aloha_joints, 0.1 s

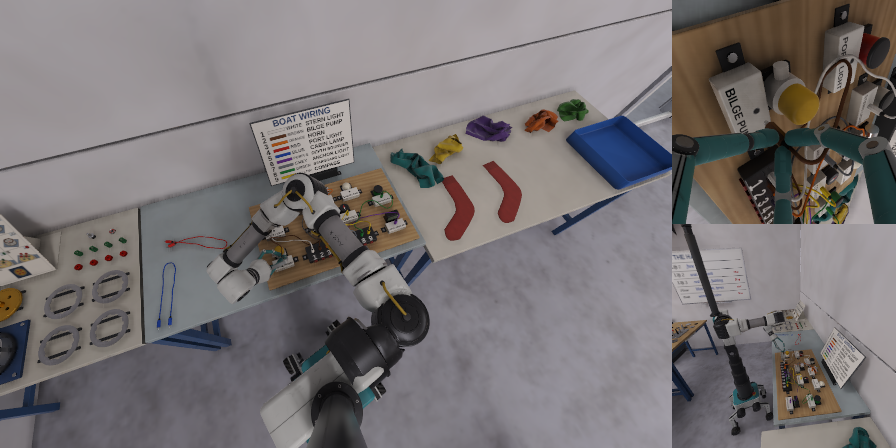R joints 94 6 -121 97 -109 97 -25, 476 -91 79, 33 -59 -74, 37 -64 68, 7, tips 0 -12 199, 8 3 199, -8 3 199. Torso joints 451. Base. Camera 33 -41 1105, 38 -27 -89, -59 -81 0
[1.643, 0.096, -2.119, 1.689, -1.907, 1.696, -0.441, 0.04, 0.000, -0.012, 0.199, 0.008, 0.003, 0.199, -0.008, 0.003, 0.199, 0.451, 0.000, 0.000, 0.000]

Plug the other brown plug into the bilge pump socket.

[1.622, 0.082, -2.119, 1.653, -1.904, 1.685, -0.462, 0.00, 0.000, -0.012, 0.199, 0.002, 0.002, 0.197, -0.001, 0.003, 0.197, 0.451, 0.000, 0.000, 0.000]
